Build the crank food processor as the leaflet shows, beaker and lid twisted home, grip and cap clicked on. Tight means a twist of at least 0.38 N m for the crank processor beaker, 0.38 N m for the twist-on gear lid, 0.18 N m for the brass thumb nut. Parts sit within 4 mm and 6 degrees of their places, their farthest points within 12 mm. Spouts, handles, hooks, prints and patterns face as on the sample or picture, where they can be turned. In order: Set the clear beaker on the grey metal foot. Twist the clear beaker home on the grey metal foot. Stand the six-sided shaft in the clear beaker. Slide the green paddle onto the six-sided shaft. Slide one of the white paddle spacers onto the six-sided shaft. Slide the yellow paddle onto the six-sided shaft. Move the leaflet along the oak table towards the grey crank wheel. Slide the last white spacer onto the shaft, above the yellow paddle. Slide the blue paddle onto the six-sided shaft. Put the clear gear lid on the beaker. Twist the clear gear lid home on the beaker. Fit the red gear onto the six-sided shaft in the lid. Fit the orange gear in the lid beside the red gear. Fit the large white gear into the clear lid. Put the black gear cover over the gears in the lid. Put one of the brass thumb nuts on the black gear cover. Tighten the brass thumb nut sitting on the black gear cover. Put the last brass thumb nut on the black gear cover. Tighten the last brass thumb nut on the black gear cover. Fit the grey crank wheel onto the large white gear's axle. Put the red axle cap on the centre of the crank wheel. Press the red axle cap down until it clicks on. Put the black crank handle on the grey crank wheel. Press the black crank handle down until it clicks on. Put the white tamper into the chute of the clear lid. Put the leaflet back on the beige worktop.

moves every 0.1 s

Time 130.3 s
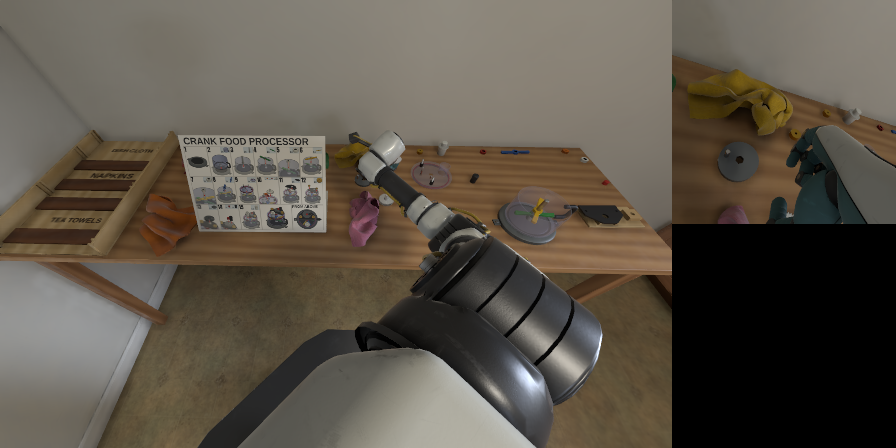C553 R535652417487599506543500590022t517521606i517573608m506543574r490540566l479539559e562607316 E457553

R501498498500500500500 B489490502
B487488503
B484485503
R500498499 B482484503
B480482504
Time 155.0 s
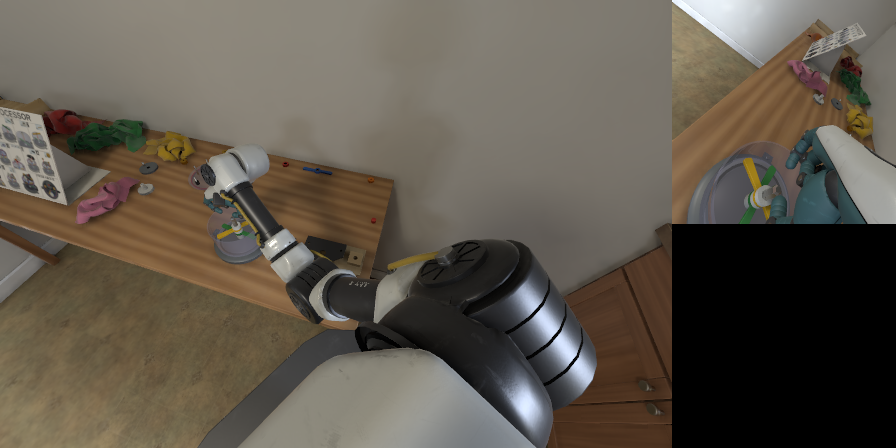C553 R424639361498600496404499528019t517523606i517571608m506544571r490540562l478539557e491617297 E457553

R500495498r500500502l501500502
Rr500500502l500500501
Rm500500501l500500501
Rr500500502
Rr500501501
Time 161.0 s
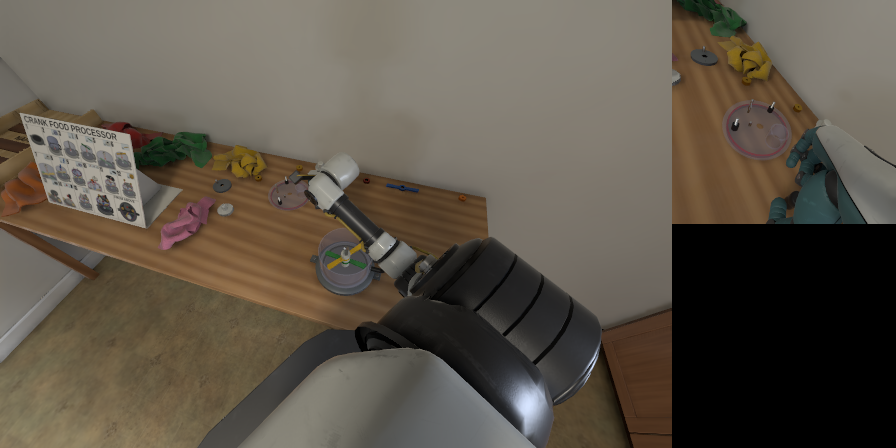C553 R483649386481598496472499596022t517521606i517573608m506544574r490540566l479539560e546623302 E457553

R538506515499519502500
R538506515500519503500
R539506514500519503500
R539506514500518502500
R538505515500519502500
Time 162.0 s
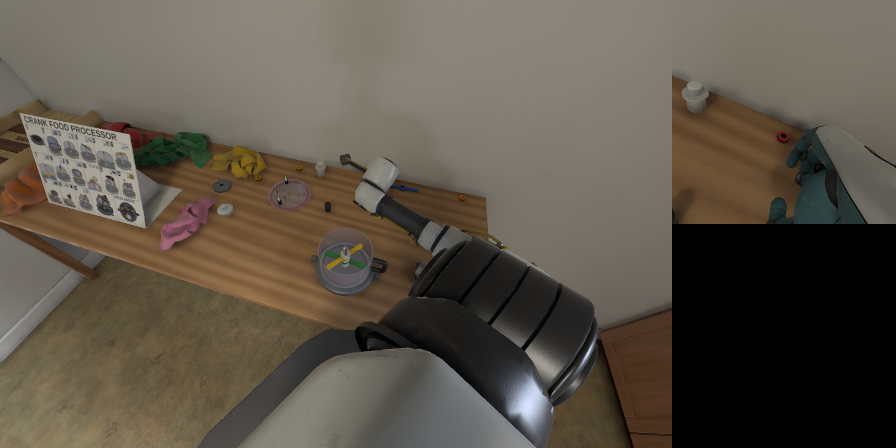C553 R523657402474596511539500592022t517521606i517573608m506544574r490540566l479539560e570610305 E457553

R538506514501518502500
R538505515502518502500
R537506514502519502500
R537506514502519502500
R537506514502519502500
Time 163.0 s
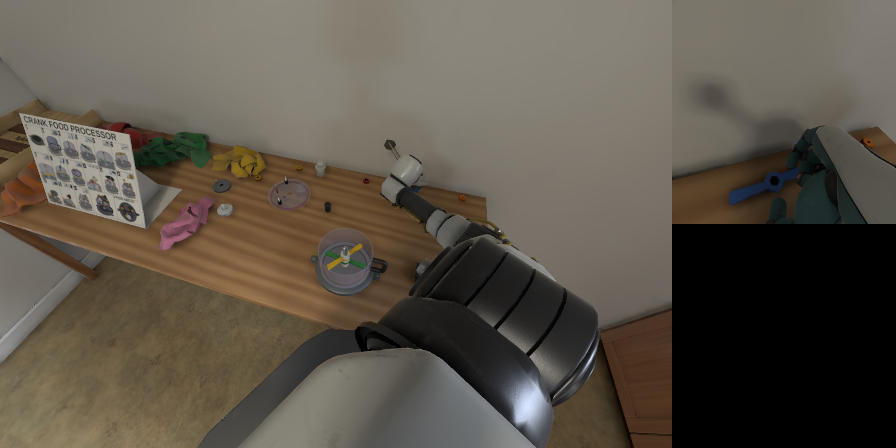C553 R560664418481593532586500551022t517521606i517573608m506544574r490540566l479539560e568607311 E457553

R505499501
hold
hold
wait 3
R498497500
hold
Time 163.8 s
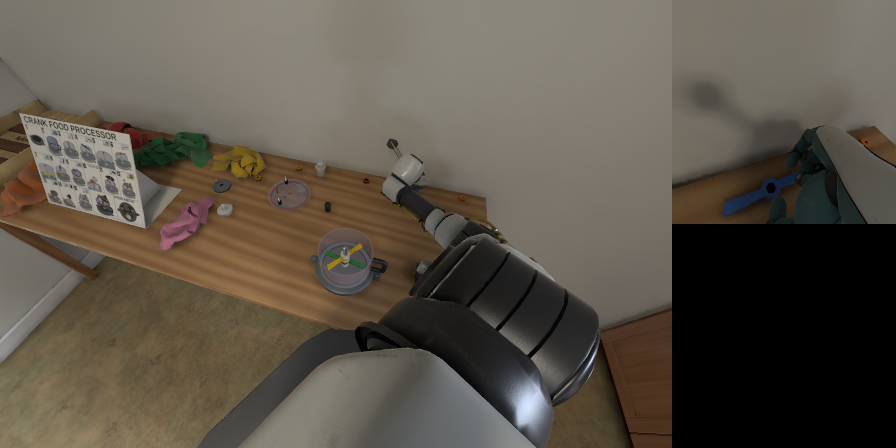C553 R561664419481593532587500550022t517521606i517573608m506544574r490540566l479539560e567607312 E457553

hold
hold
R499509504500501500500
R498520509
R497525508
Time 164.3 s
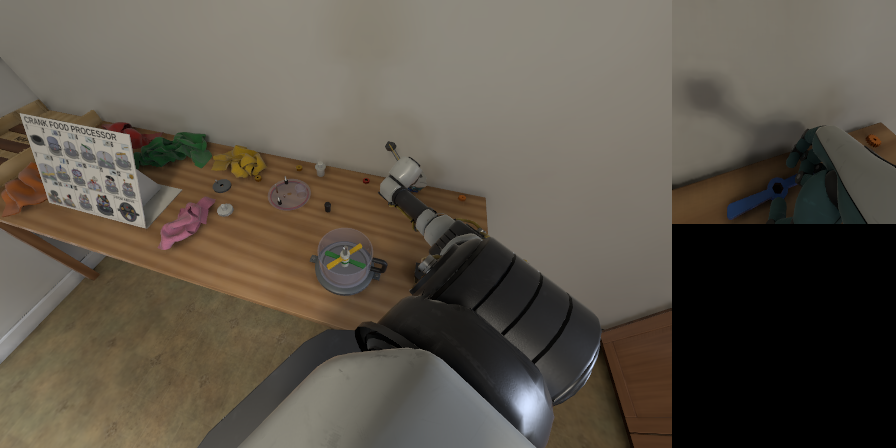C553 R561670422481593532587500549022t517521606i517573608m506544574r490540566l479539560e561610313 E457553

R498522503
R499513499
hold
hold
hold
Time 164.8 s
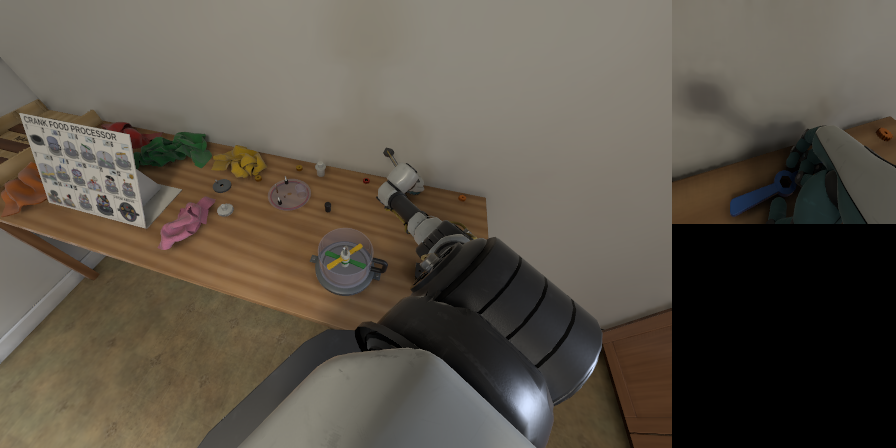C553 R561675422482593533587500549022t517521606i517572608m506544574r490540566l479539560e555611315 E457553

hold
R499499498
hold
R500499498
Ri499500500
Rt499500500
hold
Rt500505500i501495500
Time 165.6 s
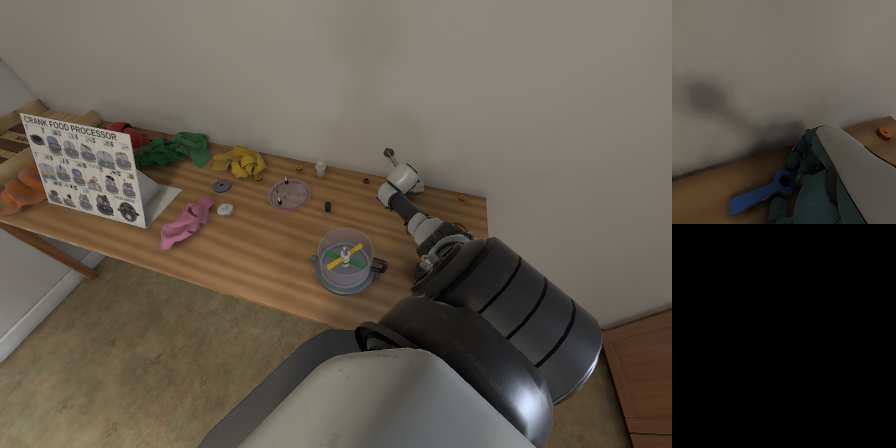C553 R561675422482593533587500549022t517521606i517572607m506544574r490540566l479539560e555611314 E457553

hold
hold
Rt500503500i500495500
hold
Rt500502500i501495500
Rt499499500i500499500
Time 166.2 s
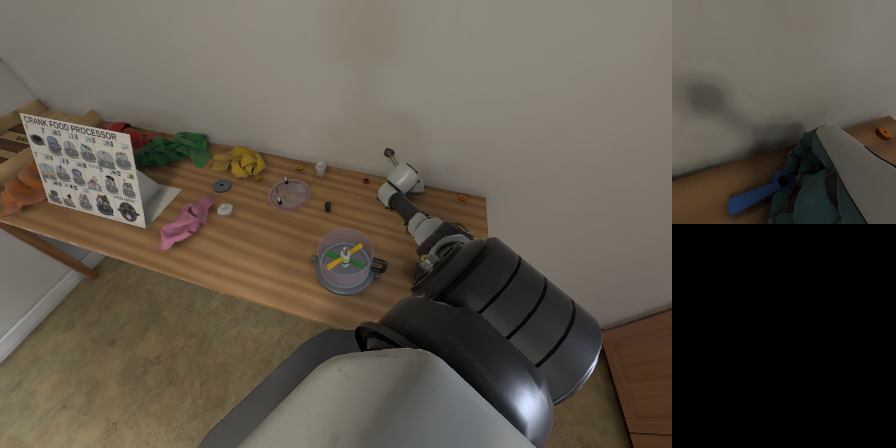C553 R561675422482593532587500549013t518526606i518564608m506544574r490540566l479539560e555611315 E457553

Rt499501500i500498499m500500498r500500499l500500499
Rt500502499i500497498m500500497r500500497l501500497
Rt500504499i500496498m500500497
Rm500500497r500500497l501500497
Rt500502500i500497500m500500497r500500497l500500498
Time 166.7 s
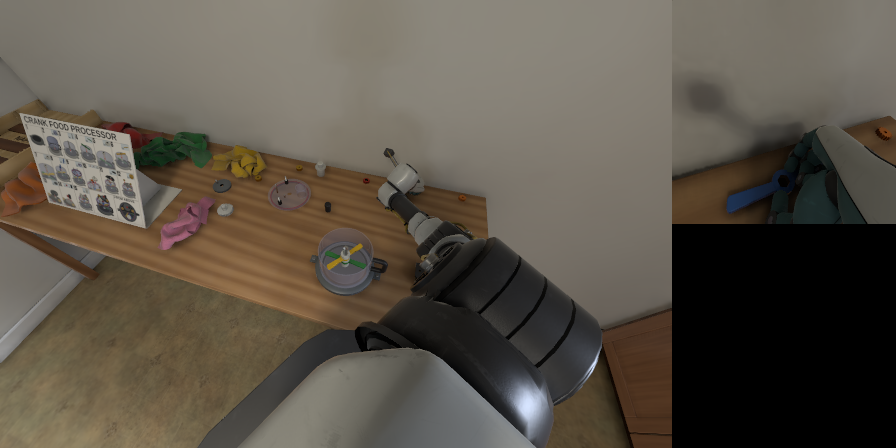C553 R561675422482593532587500549011t518528606i518564607m506544570r490540562l479539556e555611314 E457553

Rm500500497l500500498
Rr500501498l500501498
R497492497500499500500m500500498
R493480493500496500500i501496498
R485475486501491500500t500500499i501497499
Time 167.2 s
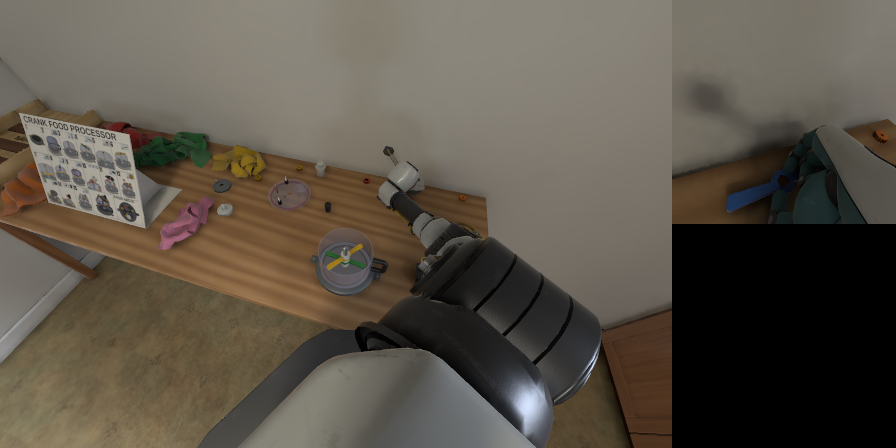C553 R559671420481593532585500552011t518528607i518564608m506544567r490541560l479540554e559611313 E457553

R477481476500486500500
R470489469500482500500m500500501
R467492467500480500500t500501499
R466493467500479501500t500503499i500496498
R466493468500479501500m500500499r500501499
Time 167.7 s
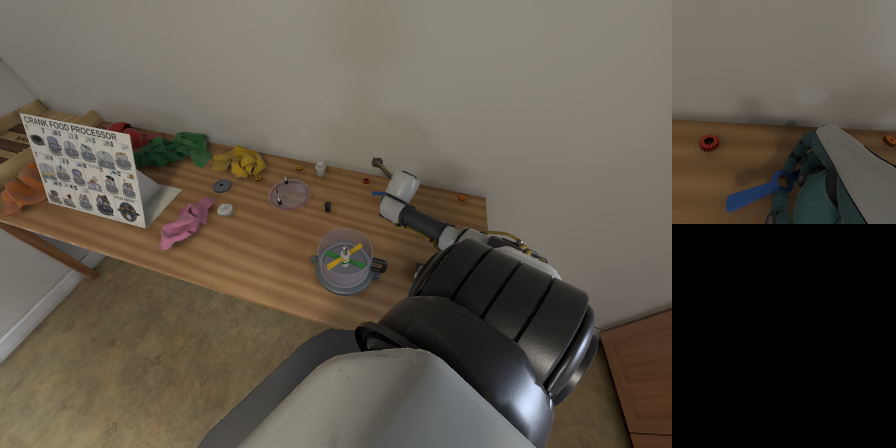C553 R544666405471593525564500576011t518528606i518564608m506544568r490541560l479540554e577607303 E457553

R468494471499481500500t500504499i501495498m500501498l500501499
R472495475499484500500i501495498r499501498
R480496482500488501500m500501498l500501499
R490497491t500502498l500500499
Rt499501499i500496499m500499500l500499500
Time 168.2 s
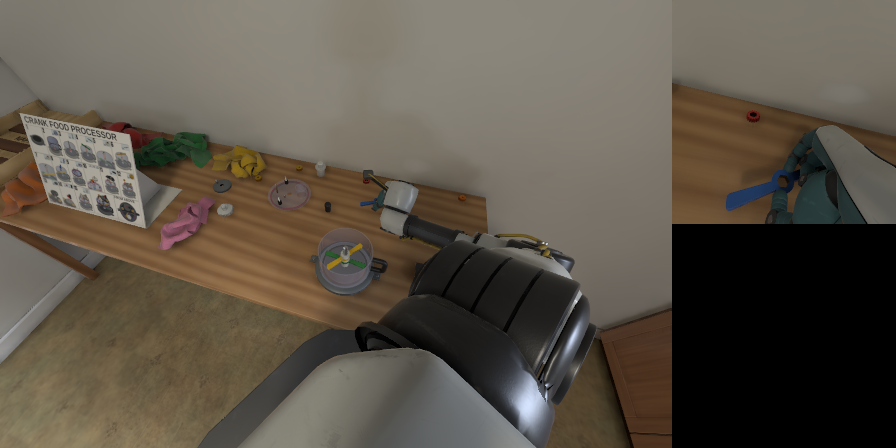C553 R534665395467593518548500588011t518528607i518564608m506545565r490542558l478541553e584602299 E457553

Rm500499502r500500501l501499501
Rr500500502
Rt500501499m500500502l501500501
hold
R499499500
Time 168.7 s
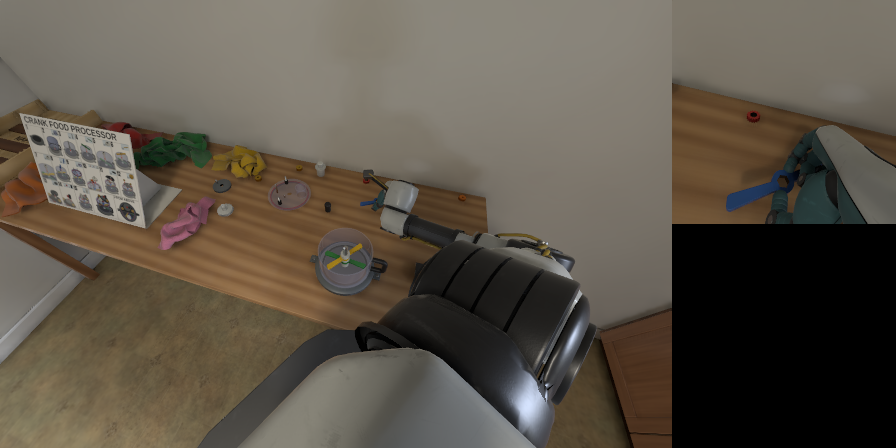C553 R534665395466592518548500588011t518528607i517564608m506544567r490542560l479541554e584602299 E457553

R499499501
hold
R499498500
hold
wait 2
B503503494
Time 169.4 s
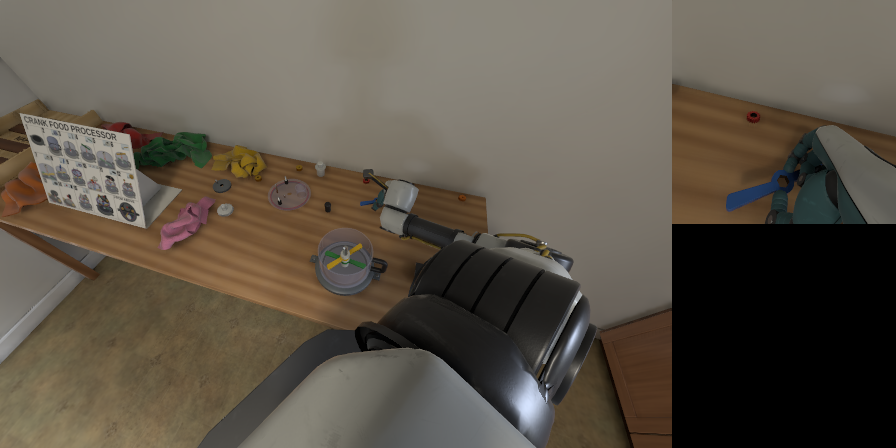C553 R534665395466592518548500588011t518528607i517564608m506544568r490542560l479541554e583603299 E457553

B507507484
B512512472
B517517461
B522522451
B525525443
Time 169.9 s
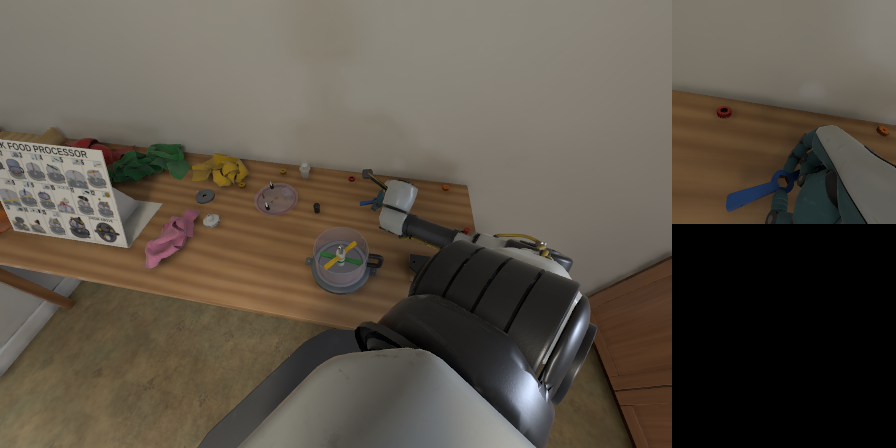C553 R533664395466592518548500588011t518528607i517564608m506544568r490542560l479541554e583603301 E457553

B529528435
B532530429
B534531424
B535532422
B535532423
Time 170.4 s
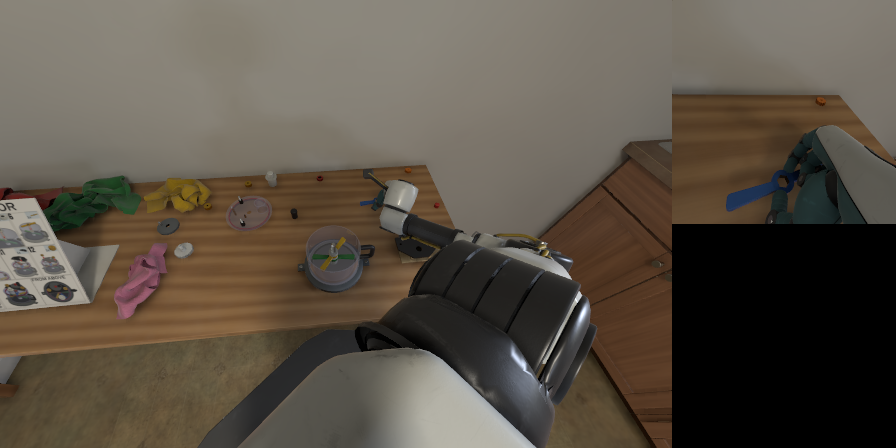C553 R534665396466592518548500588011t518528607i517564608m506544568r490542560l479541554e584603302 E457553

B535532423
B533531425
R498499500500500499500 B530528432
B527526438
B524523446
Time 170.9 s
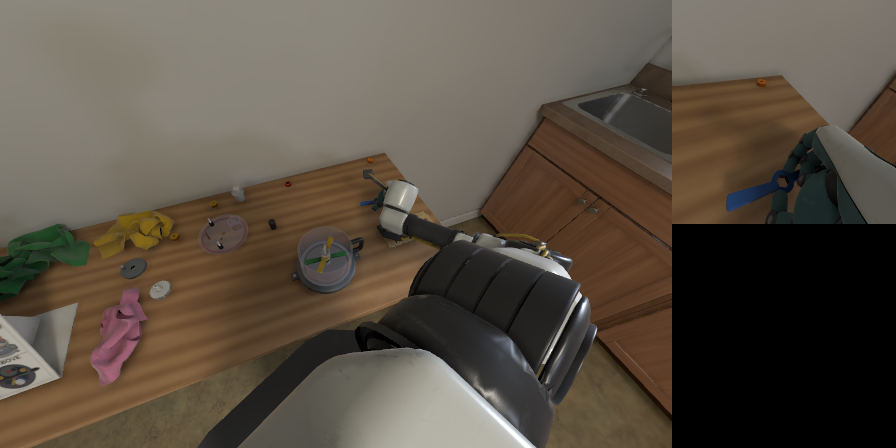C553 R535665396467593518548500588011t518528607i517564608m506544568r490542560l479541554e584603301 E457553

B520519455
B516515465
B510511476
B504505488
hold
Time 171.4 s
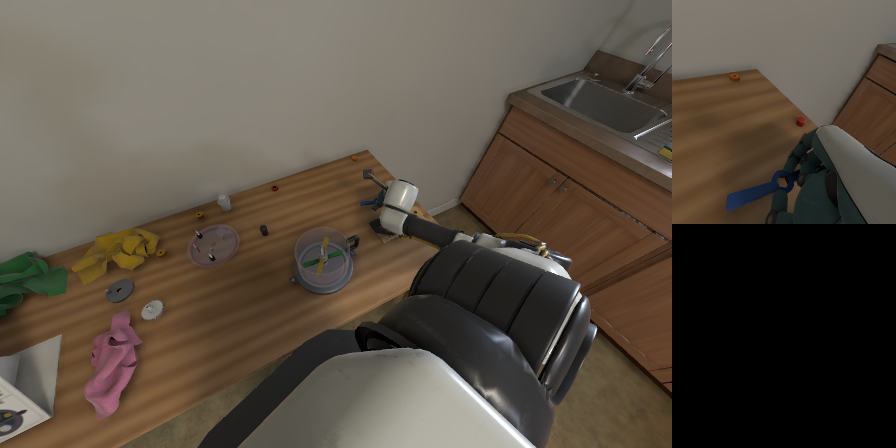C553 R535665396467593518548500588011t518528607i517564608m506544568r490542560l479541554e585603299 E457553

hold
hold
hold
hold
hold
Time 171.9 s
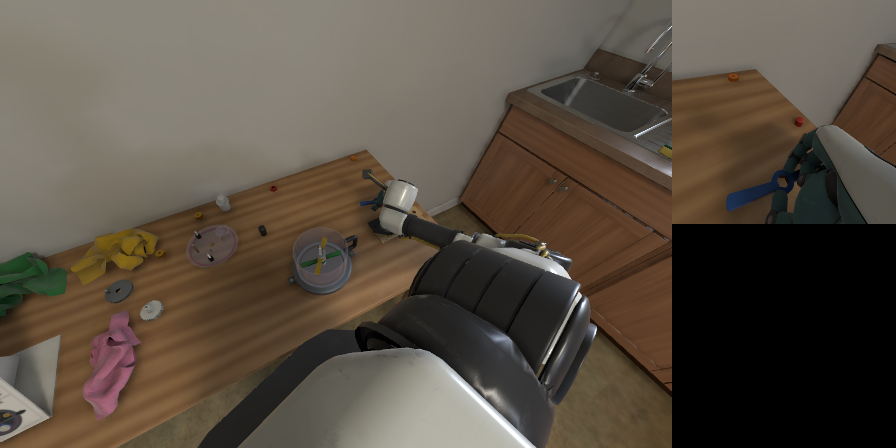C553 R534665395467593518548500588011t518528607i517564608m506544568r490542560l479541554e583603299 E457553

hold
hold
R498498499500499500500
R492495497500494500500
R485492495500489500500
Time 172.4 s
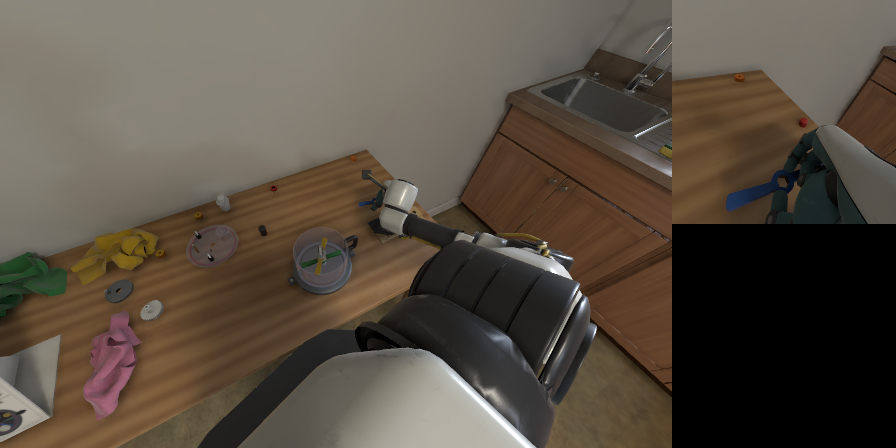C553 R532664395466593516543500590011t518528607i517564608m506544568r490542560l479541554e583602299 E457553

R480490493500484500500
R477490492500482500500
R476488491500480500500
R476488491499480500500
R477488491499480500500
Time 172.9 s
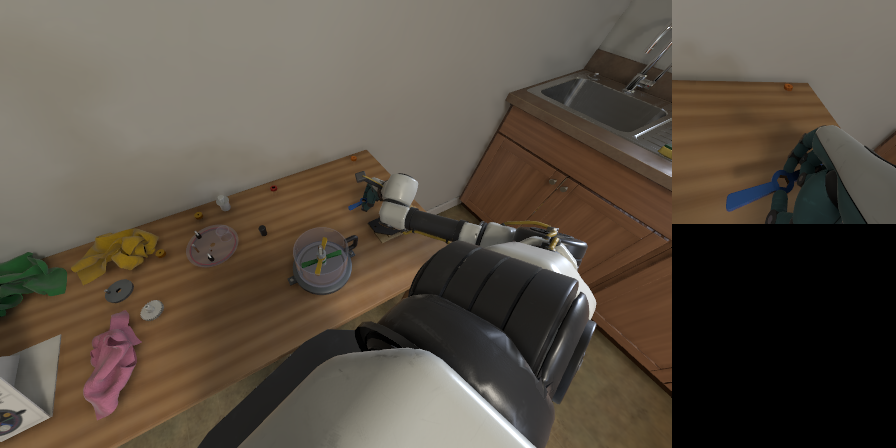C553 R521659390463593504511501599011t518528607i517564608m506544568r490542560l479541554e586597302 E457553

R477488490500481500500
R478488489500481500500
R478488489500481500500
R480487489500481500500
R481487488500481500500
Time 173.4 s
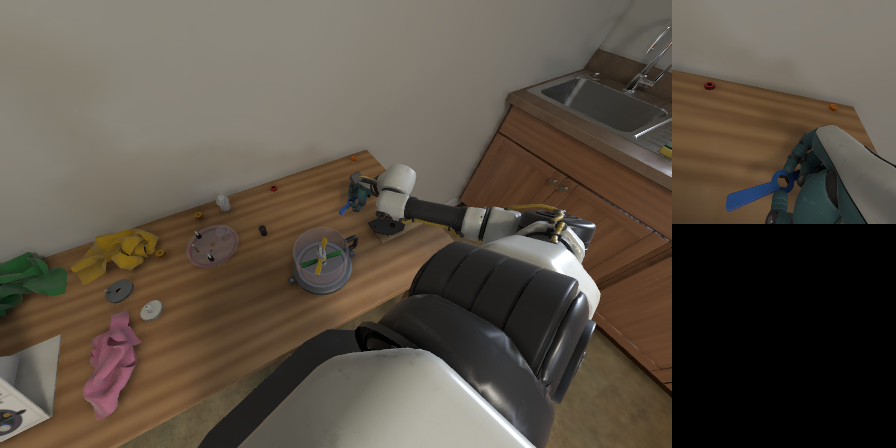C553 R510653384464593491477500597011t518528607i517564608m506544568r490542560l479541554e588591307 E457553

R481488487499480500500
R481488486499480500500
R482487485500480500500
R483488484500480499500
R485490484500481499500
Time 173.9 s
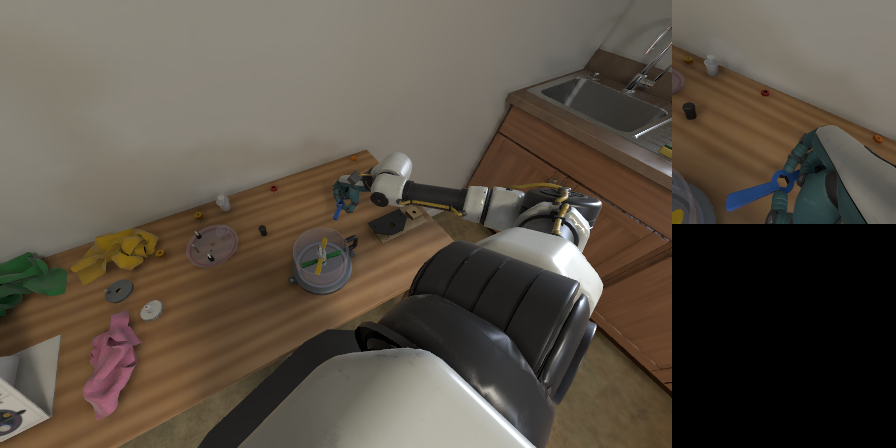C553 R502648376470593479445501583011t518528607i517564608m506544568r490542560l479541554e588584312 E457553

R485490483500481500500
R486491482500481500500
R487492482500480500500
R488493482500480499500
R488493481500481500500
